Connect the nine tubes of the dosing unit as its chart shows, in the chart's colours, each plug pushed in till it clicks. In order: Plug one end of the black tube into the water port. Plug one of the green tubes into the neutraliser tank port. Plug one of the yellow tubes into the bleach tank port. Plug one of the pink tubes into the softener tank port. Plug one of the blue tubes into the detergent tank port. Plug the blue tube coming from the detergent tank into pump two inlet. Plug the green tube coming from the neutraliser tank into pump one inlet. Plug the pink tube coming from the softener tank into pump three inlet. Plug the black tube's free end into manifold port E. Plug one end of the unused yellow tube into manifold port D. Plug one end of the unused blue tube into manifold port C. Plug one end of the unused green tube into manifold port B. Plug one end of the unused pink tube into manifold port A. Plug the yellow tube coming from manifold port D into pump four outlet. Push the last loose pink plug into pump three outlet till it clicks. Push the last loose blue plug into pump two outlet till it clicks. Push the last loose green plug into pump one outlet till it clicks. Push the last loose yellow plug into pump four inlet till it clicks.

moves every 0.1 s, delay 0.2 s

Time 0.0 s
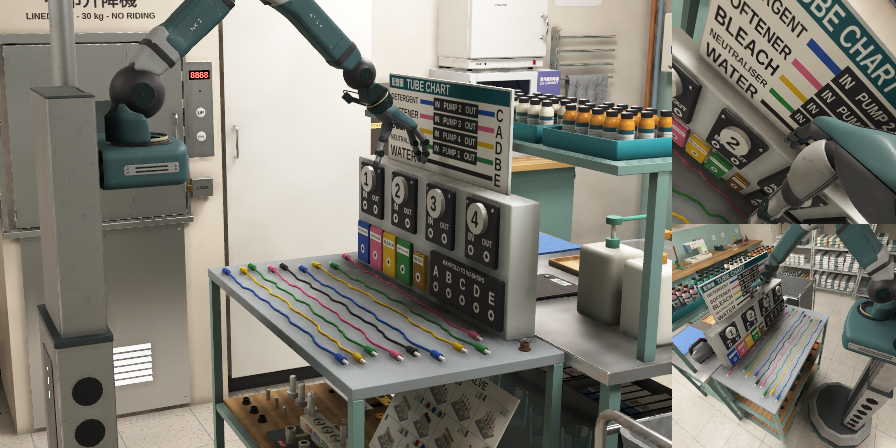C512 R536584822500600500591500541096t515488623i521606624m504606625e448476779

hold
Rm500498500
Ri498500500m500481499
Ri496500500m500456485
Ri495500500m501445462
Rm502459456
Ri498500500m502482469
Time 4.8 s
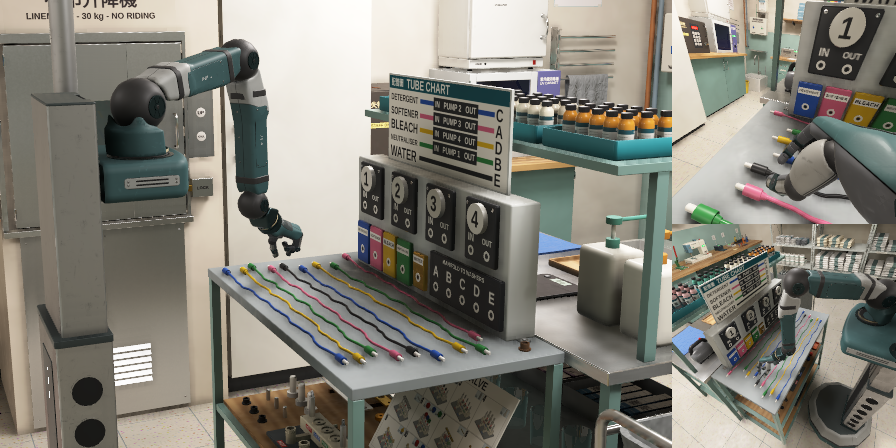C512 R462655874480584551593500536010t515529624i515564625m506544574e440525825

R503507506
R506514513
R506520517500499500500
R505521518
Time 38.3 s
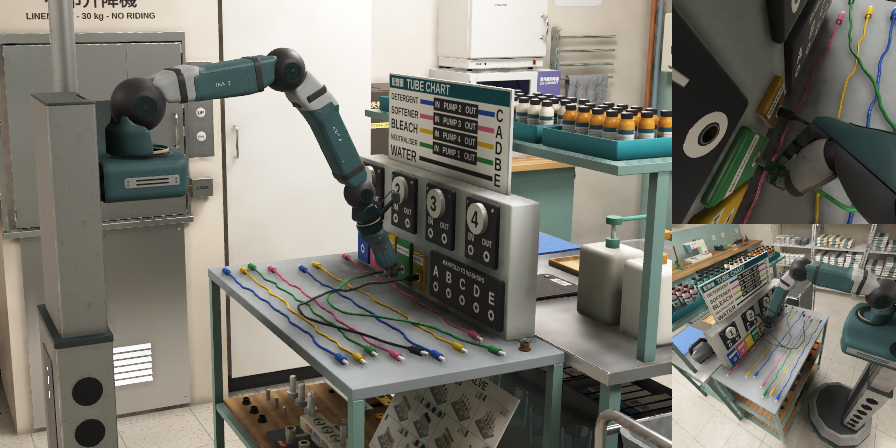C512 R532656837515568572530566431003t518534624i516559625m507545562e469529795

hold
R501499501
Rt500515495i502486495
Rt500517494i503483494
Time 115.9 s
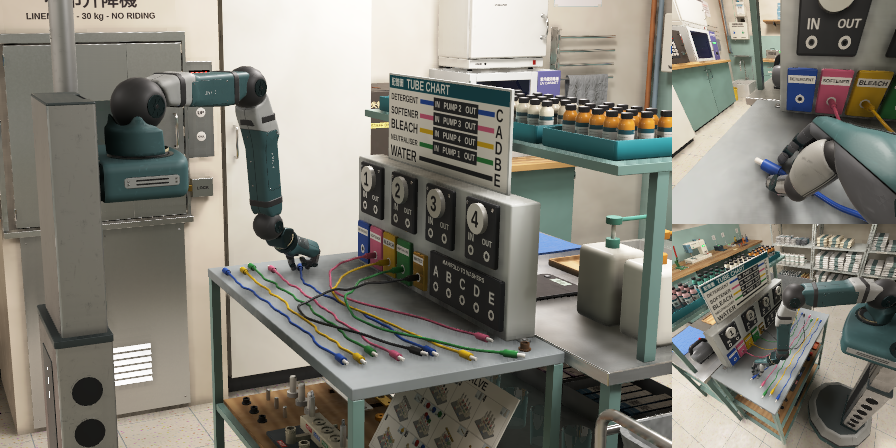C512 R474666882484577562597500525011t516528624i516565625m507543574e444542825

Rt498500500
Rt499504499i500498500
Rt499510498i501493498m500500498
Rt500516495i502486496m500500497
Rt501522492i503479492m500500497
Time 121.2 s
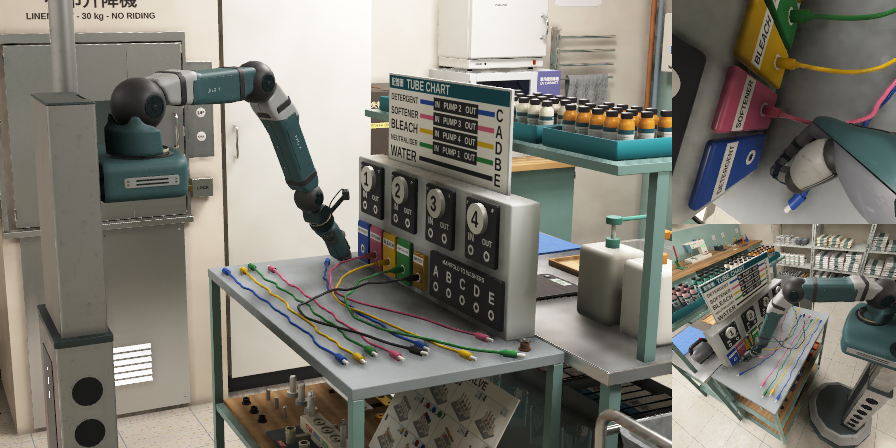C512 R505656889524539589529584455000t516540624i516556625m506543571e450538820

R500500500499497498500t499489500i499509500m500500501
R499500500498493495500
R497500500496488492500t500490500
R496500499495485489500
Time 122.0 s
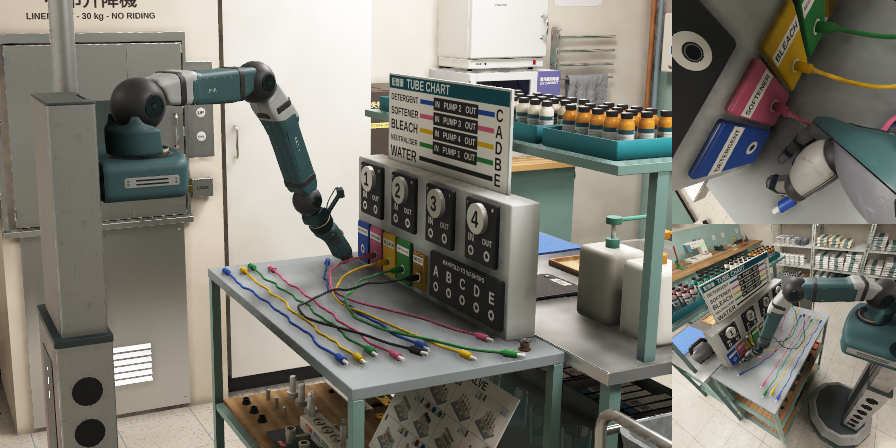C512 R502657889509543590555573459011t515528624i515565626m506543574e451538820

R495500500493482485500
R495500501493482485500
R494500501493483485500
R494499501493483485500
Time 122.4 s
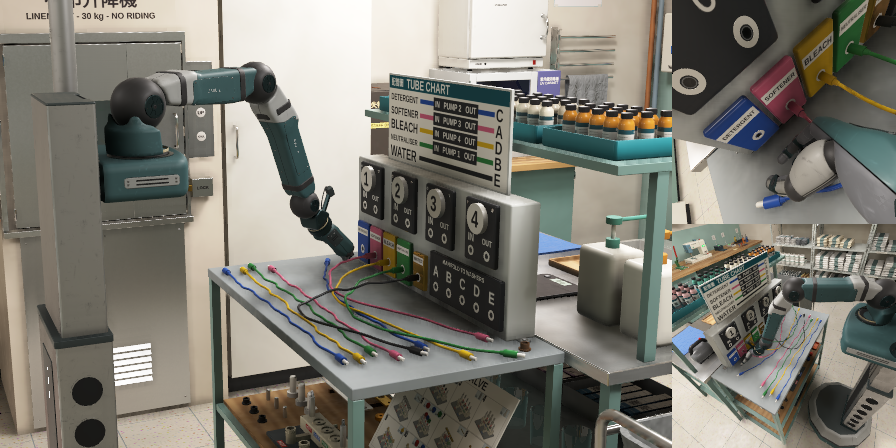C512 R500657888496551586578555470011t515528624i515565626m506543574e451538820

R494499501493484485500
R494499501493484485500
R493500501493484484500
R493500501492484484500
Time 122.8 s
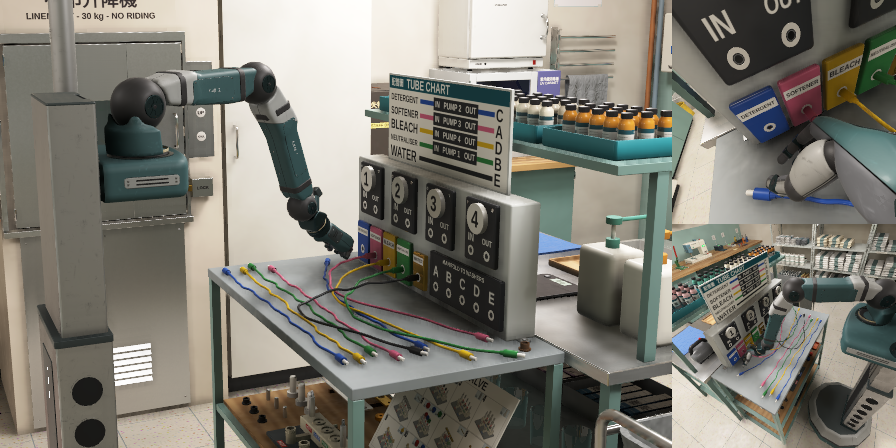C512 R497657888488561578593534487011t515528624i515565626m506543574e450538820

R493500501492484484500
R494499502493485485500
R495500502494488488500
R496500501495491491500
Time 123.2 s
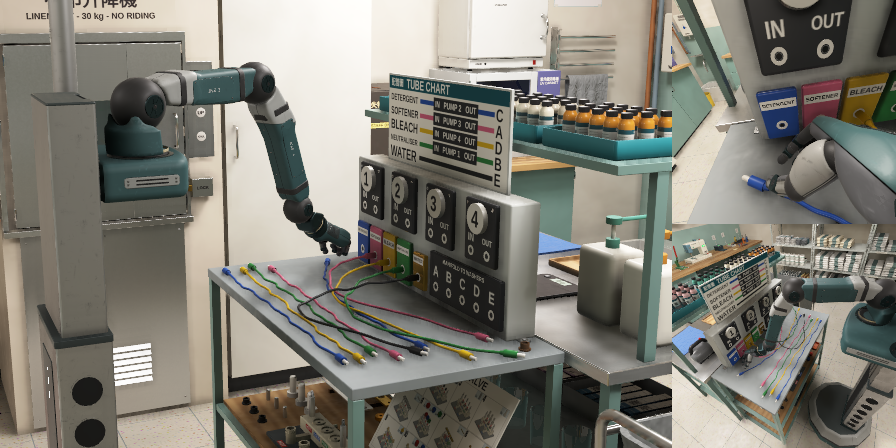C512 R494658888487572568599511507011t515528624i515565626m506543574e450538821

R497500500497495495500
hold
hold
R499506505501499500500
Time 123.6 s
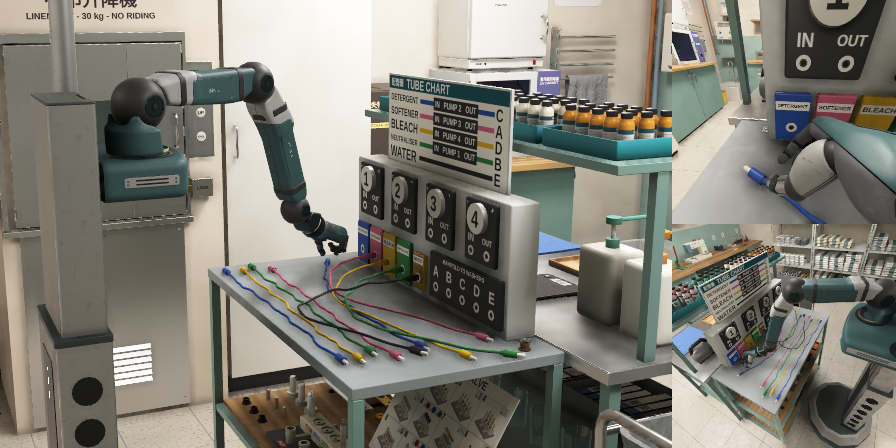C512 R493658888488578562598501518011t515528624i515565626m506543574e449538821

R498513511
R498517514501498499500
R498516514
R498513511500499500500
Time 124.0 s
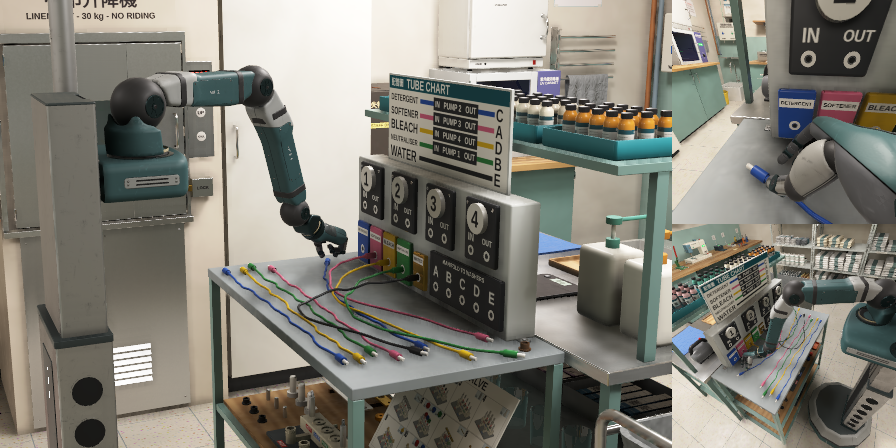C512 R493661891488577562598500519011t515528624i515565626m506543574e448544822

R498509507500499500500
R499507505
R500505504
hold
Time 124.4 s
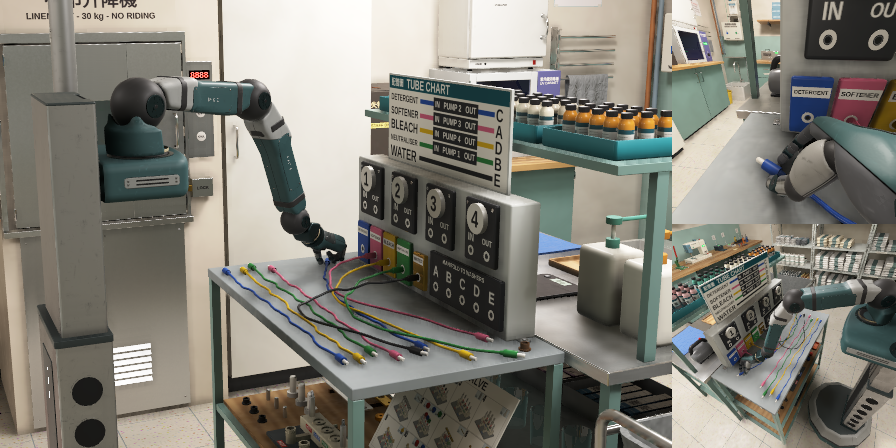C512 R492666896487577562598500521011t516528624i515565626m506543574e447550823

R499504501
Rt498500500i499502500
hold
Rt498505500i500495500
R500504500t499505500i500495500
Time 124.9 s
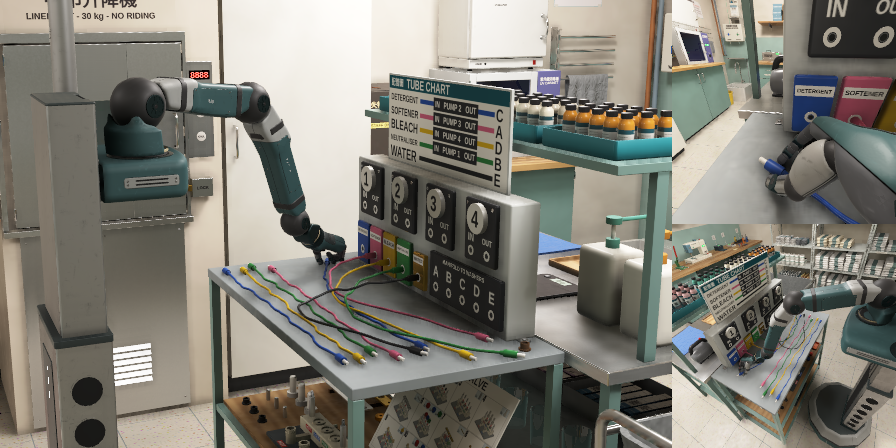C512 R492666897487577563598499521010t516529624i515564625m506543574e447550823

Ri501494500
Rt499505500i501494500
Rt499505498i501494498
Rt500516495i502485494m500500497
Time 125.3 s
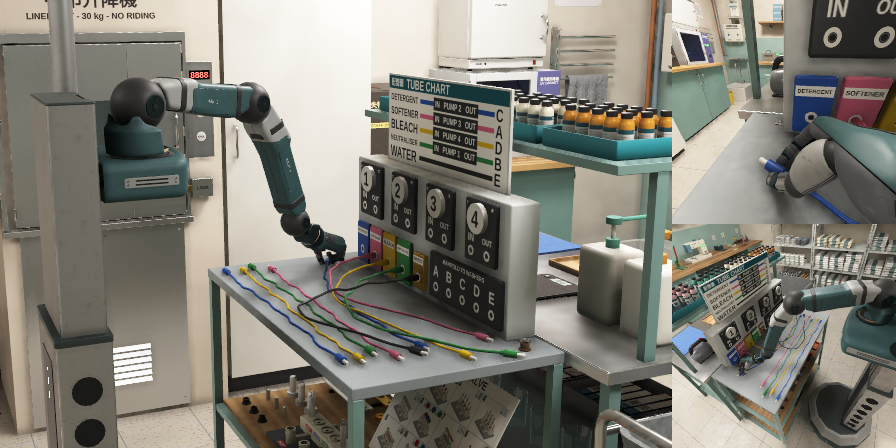C512 R492666897487577563598499521005t517532625i516560626m506543574e447550823

Rt501525490i504476489
Rt502528488i505474487m500500497
Rt501528488i505474488m500500497
R499503499m500500497
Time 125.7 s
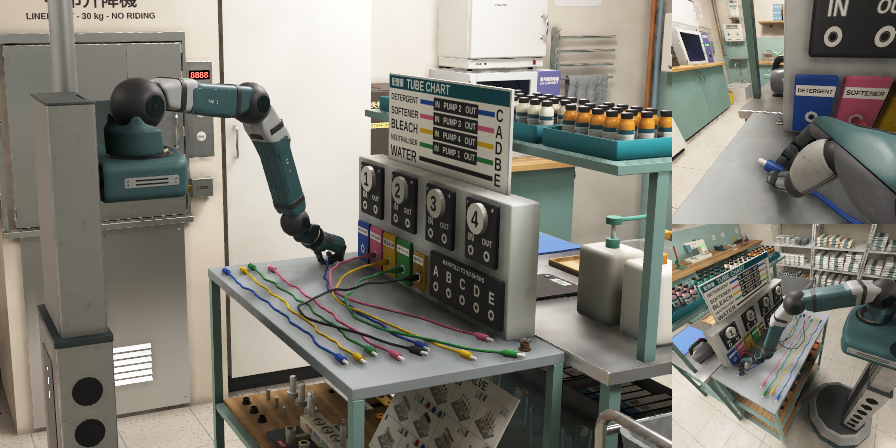C512 R492667897487577563598499521002t517534624i516558625m506544572e447550823

R499502499m500500497
R499501499
R500500499m500500497
R500498499
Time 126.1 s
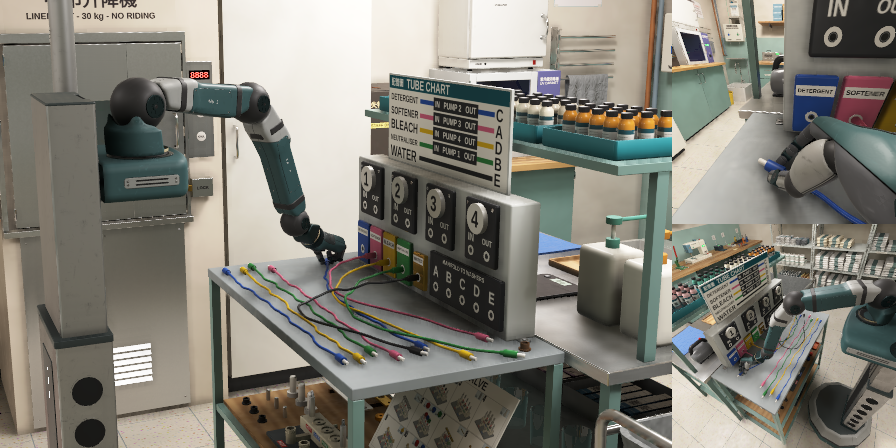C512 R491667897487577563598499521002t517534624i516559625m506544568e447550823

R500497500
R500496500500500500500t502519493i504479492m500500497
R499496500t502512496i502487495
R500497500t502511497m500500497
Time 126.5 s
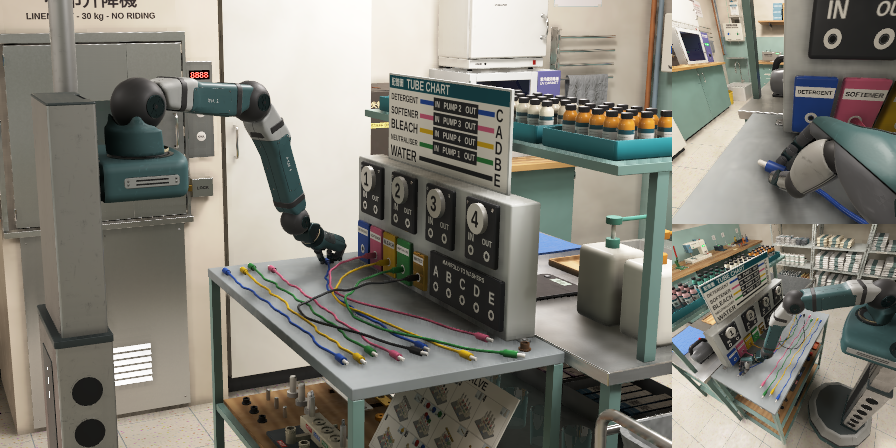C512 R492666897487577563598500521002t515535624i517559626m506544566e447549823

R500498500t503511497i499487495m500501498
hold
hold
hold
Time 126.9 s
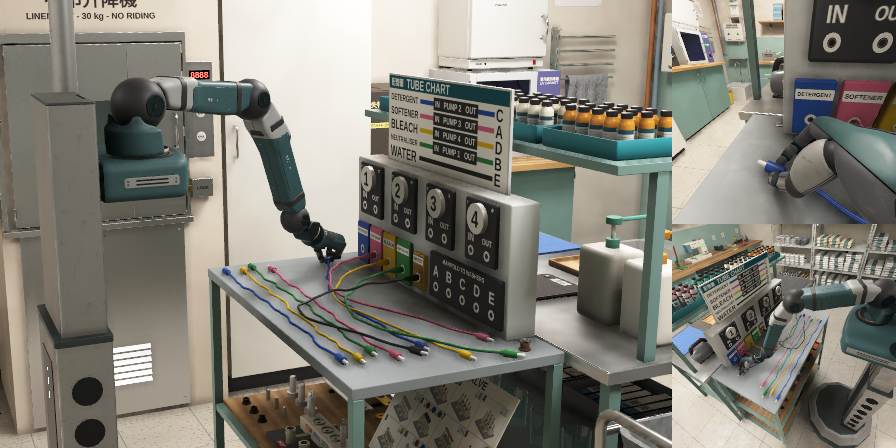C512 R491665897487577562598500521004t516533624i516559625m506545562e447548823

R494495504500499500500
R488489509500497500500
R483485513500497500500
R482486512501497501500
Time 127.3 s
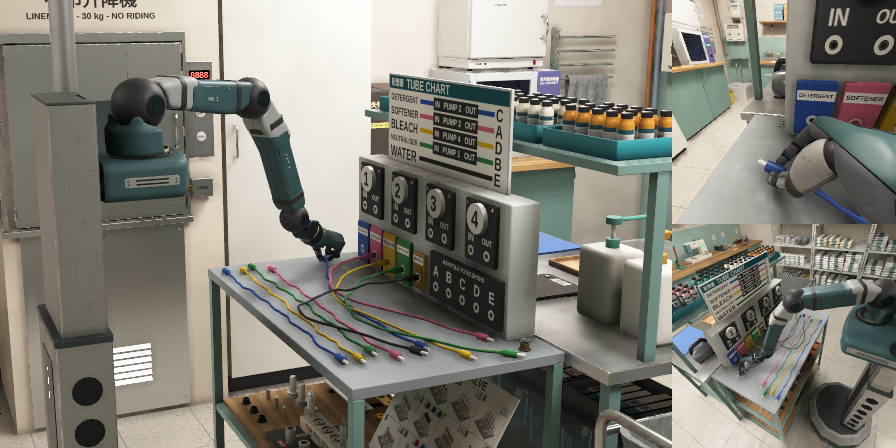C512 R489663898486577562597500523004t516533624i516559625m506545562e446546824

R487488506503503506500
R493492499505509512500
R498496494507513515500t503513496i502489496
R501498491507515516500
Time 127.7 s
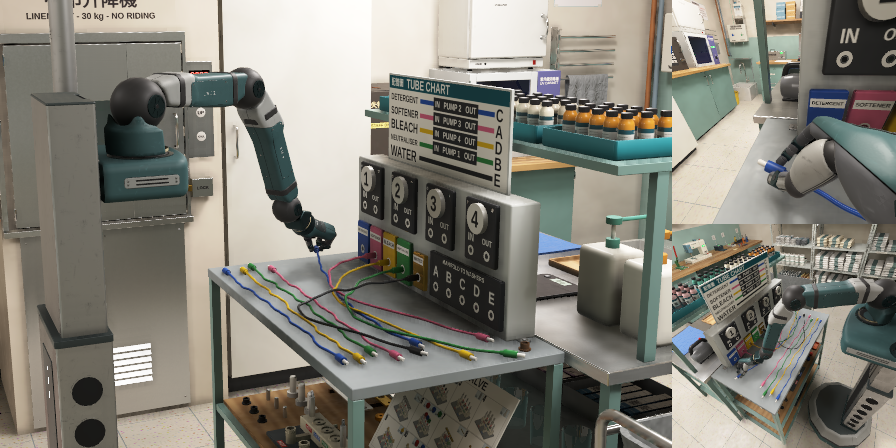C512 R484658901482573566598507519004t516533624i516559625m506545562e443541826

R502499489507516517500
R503499489507516517500
R502499489508517516500
R502498489508517516500
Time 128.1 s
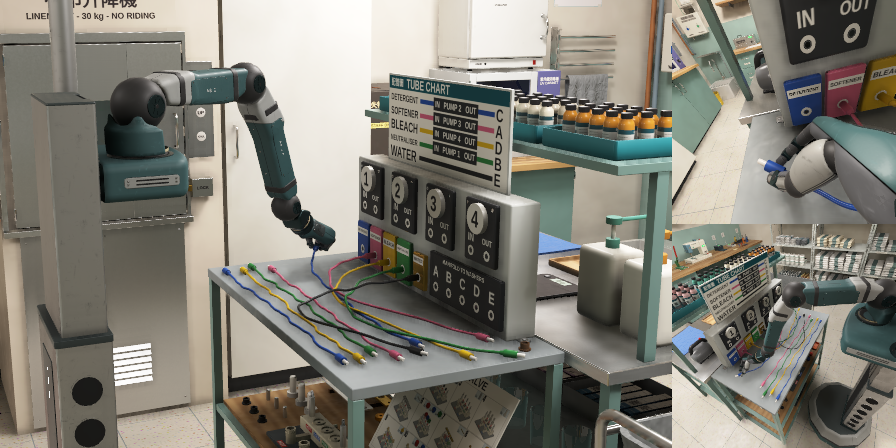C512 R484657897482561577596529499004t517533624i516559625m506545562e444538825

R502499489507517516500
R503499489507517516500
R502499489507517516500
R502499489507517515500
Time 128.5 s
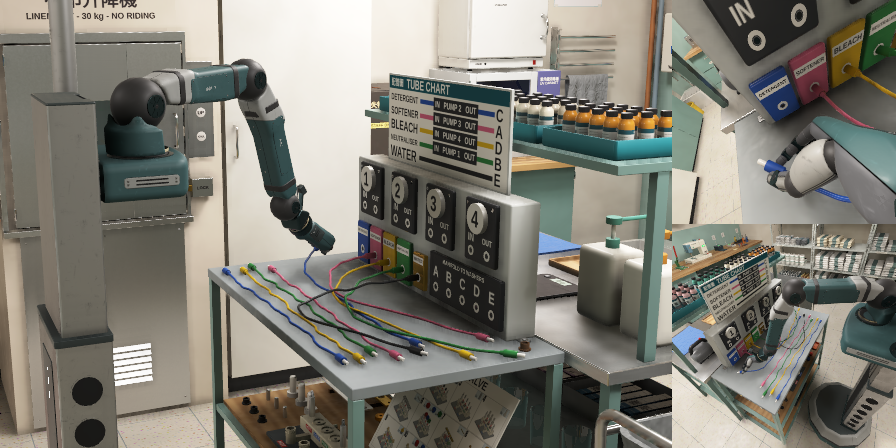C512 R486655893491547588581554479004t517533624i516559625m506545562e445536824

R502498489507518515500
R502498489507518515500
R502498490507518515500
R501499490506518515500
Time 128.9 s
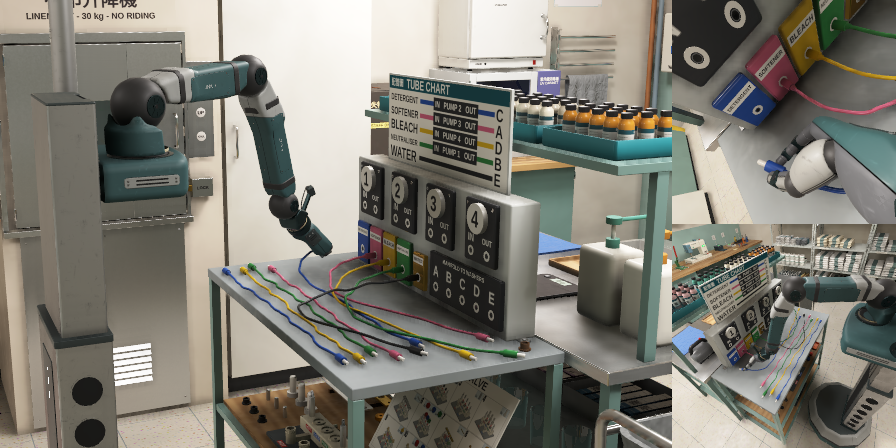C512 R487654888505538592560573467004t517533624i516559625m506545562e445533824

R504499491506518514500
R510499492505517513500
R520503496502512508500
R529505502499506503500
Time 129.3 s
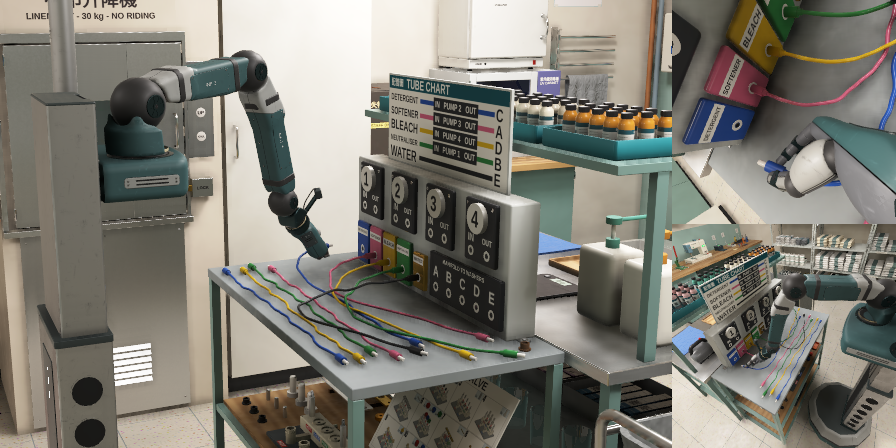C512 R489654885520533592537584462004t516533624i516559625m506545562e446531823

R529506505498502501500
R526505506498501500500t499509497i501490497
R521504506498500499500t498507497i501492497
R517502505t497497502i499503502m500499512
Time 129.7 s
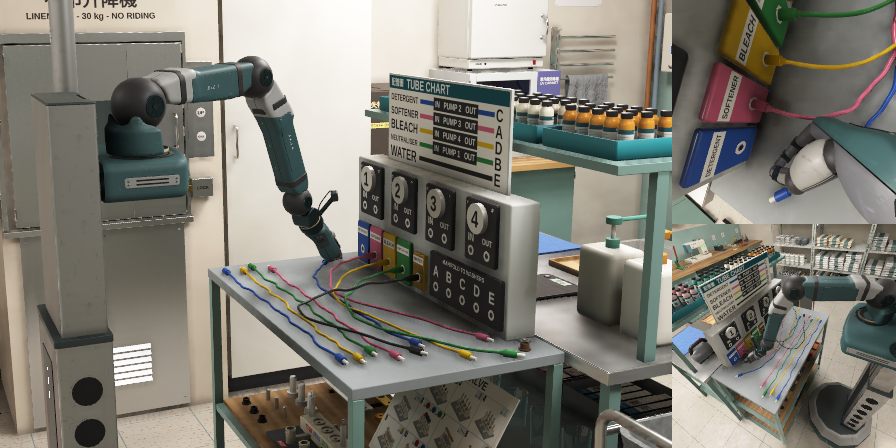C512 R502657888524536590533585458000t517541622i517552623m506545562e449536821

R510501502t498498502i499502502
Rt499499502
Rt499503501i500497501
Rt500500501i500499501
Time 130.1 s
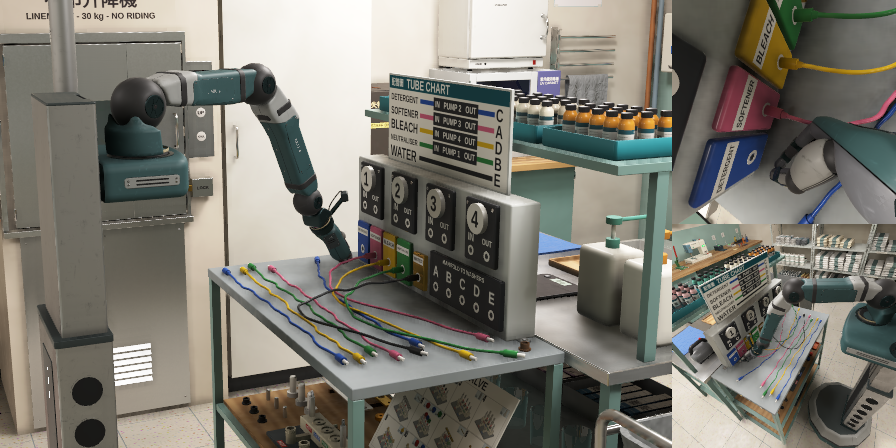C512 R505657889524536590534584457000t515539624i516554625m506544573e450539820

R499499500499497498500t500489500i499511500
R497497501497493495500
R495495501495487490500
R493493502494482486500
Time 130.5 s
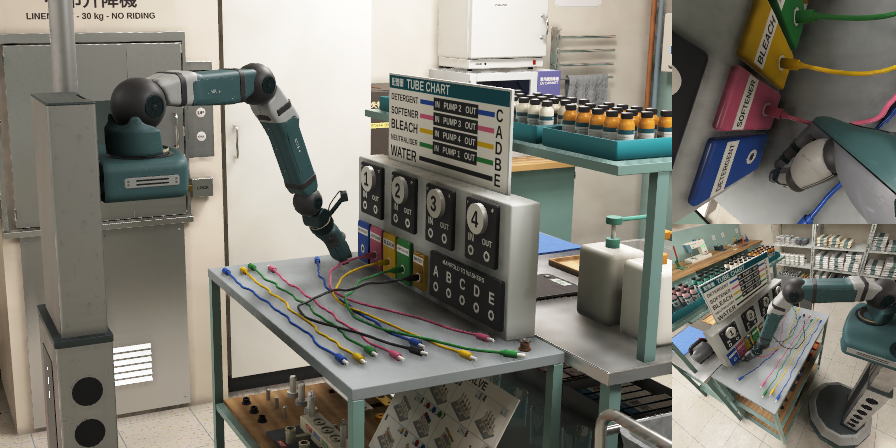C512 R504657889521537590538582457005t515532625i516560626m506544574e450538820

R491491503492477482500
R489489504490474479500
R488489504489473478500
R488489504489473477500
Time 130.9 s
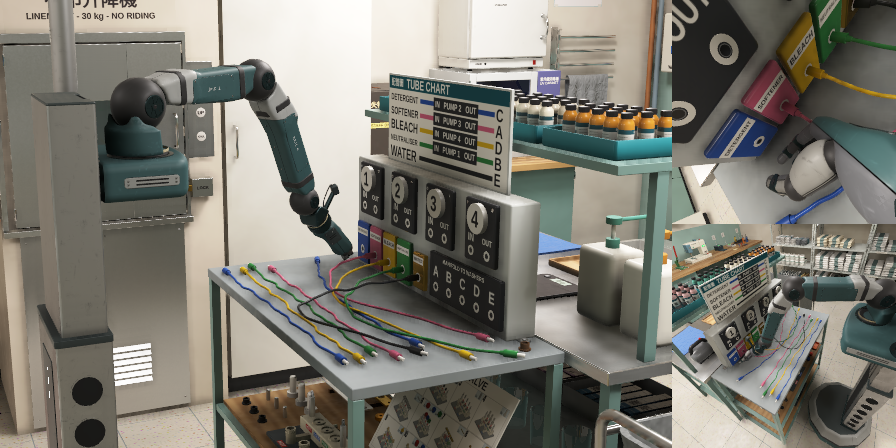C512 R500653890503544590569564466011t515529624i515565626m506544574e450535820

R488488505488473476500
R487489505488474476500
R486490505488475476500
R485493505488475476500
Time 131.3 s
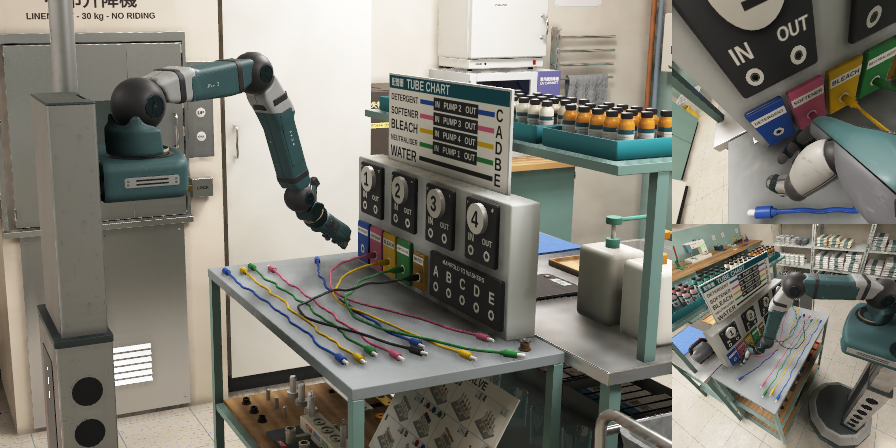C512 R495649891488560579594532490011t515529624i515565626m506544574e449531821

R485504506490479480500
R485518506492484484500
R487525504495489490500
R491523502
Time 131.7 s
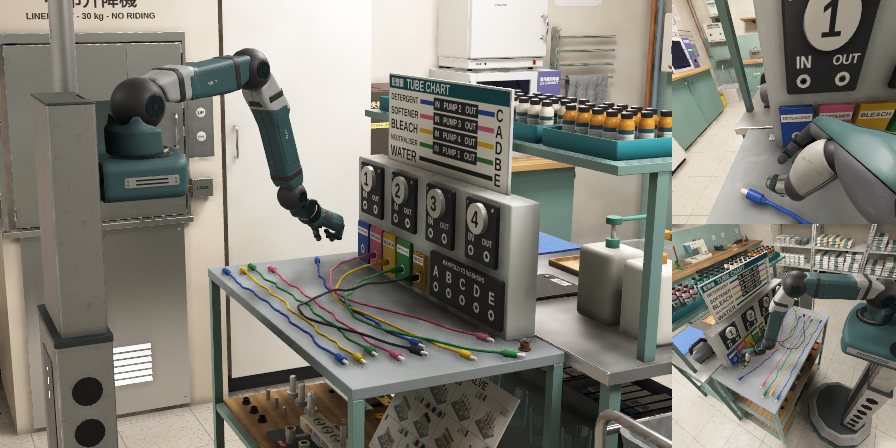C512 R489651892486575565598503518011t515529624i515565626m506544574e447533822

R495514501
R498506500
hold
R500500500500500500500
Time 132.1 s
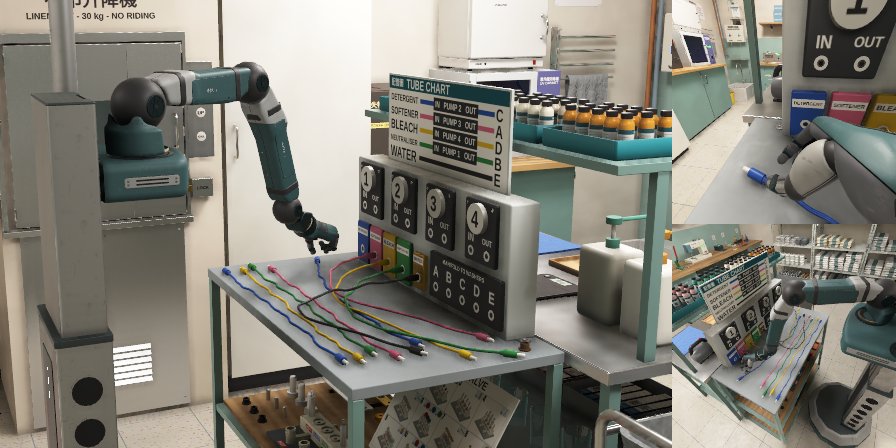C512 R486658893486577563598500522011t515529624i515565626m506544574e446538824

hold
R499504504
R498510509500499500500
R497515513500498500500
R498517514
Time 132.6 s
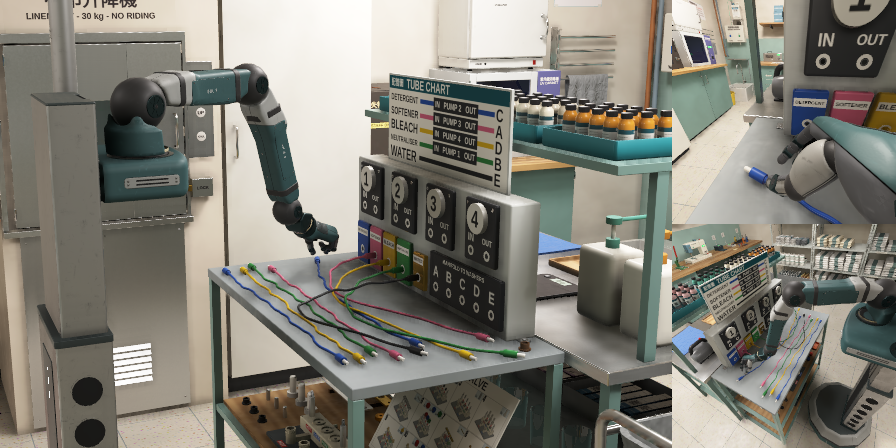C512 R486660894485577563597500523011t515529624i515565626m506544574e446541824

R498515511501499500500
R498510508501499500500
R499507506
R499505505500499500500
